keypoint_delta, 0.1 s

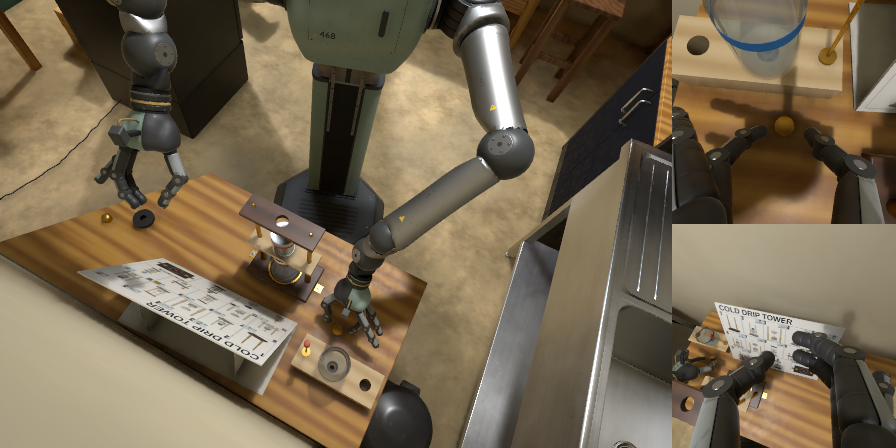R -268 598 347, -9 74 -67, -99 -1 12, 19, tips 0 -20 144, 23 18 146, 0 18 146, -23 102 129. L 101 1001 226, -20 85 -49, -90 4 42, 41, tips 0 32 145, 23 -102 129, 0 -27 147, -23 -101 130. Base. Camera 1039, 8 89 46, 100 -9 0

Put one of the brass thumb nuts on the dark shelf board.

R500500500504500499495500500t500500500i500500500m500500500r500500500 L497512495504500497496501501t500498500i500499500m500499500r500499499 B500500500
